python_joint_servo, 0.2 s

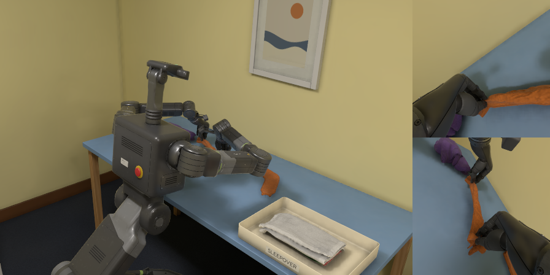R joints 81 12 -79 92 -129 69 -139, 517 96 840, 0 0 -100, 78 63 0, 0, tips 15 41 126, 21 54 127, 3 51 126, -12 47 122, -28 49 110. L joints 82 55 -78 94 54 -65 50, 603 313 840, 0 0 -100, -99 -12 0, 0, tips 14 -40 125, 20 -53 126, 3 -50 125, -13 -47 122, -28 -49 109. Torso joints 210. Base. Camera -794 -1153 1721, 64 66 -40, 73 -69 3
right.servo_j([1.416, 0.207, -1.373, 1.602, -2.253, 1.209, -2.428])
right.gripper.move(0.000)
right.move_thumb(0.015, 0.041, 0.126)
right.move_index(0.021, 0.054, 0.127)
right.move_middle(0.003, 0.051, 0.126)
right.move_ring(-0.012, 0.047, 0.122)
right.move_little(-0.028, 0.049, 0.110)
left.servo_j([1.440, 0.966, -1.361, 1.632, 0.945, -1.129, 0.879])
left.gripper.move(0.000)
left.move_thumb(0.014, -0.040, 0.125)
left.move_index(0.020, -0.053, 0.126)
left.move_middle(0.003, -0.050, 0.125)
left.move_ring(-0.013, -0.047, 0.122)
left.move_little(-0.028, -0.049, 0.109)
torso.move(0.210)
base.move(0.000, 0.000, 0.000)

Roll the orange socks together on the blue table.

right.servo_j([1.458, 0.203, -1.350, 1.611, -2.216, 1.249, -2.421])
right.move_thumb(0.019, 0.077, 0.109)
right.move_index(0.019, 0.033, 0.117)
right.move_middle(0.005, 0.041, 0.120)
right.move_ring(-0.012, 0.048, 0.122)
right.move_little(-0.028, 0.050, 0.110)
left.servo_j([1.478, 0.968, -1.337, 1.640, 0.981, -1.179, 0.854])
left.move_thumb(0.019, -0.072, 0.109)
left.move_index(0.020, -0.033, 0.118)
left.move_middle(0.005, -0.043, 0.121)
left.move_ring(-0.013, -0.046, 0.122)
